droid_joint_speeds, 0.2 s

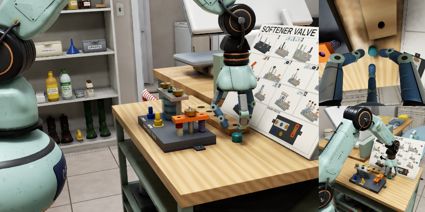R joints 8 32 97 1 44 25, 506 -72 46, 0 0 -100, 83 -55 0, 37, tips 0 -27 147, 23 13 147, -23 14 146. Torso joints 286. Base. Camera 174 -890 340, 16 95 -26, 98 -19 -5

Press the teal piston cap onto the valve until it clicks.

[-0.01, 0.04, 0.01, 0.00, -0.04, 0.01, 0.74, 0.000, 0.000, 0.000, 0.000, 0.000, 0.000, 0.000, 0.000, 0.000, 0.000, 0.000, 0.000, 0.00]
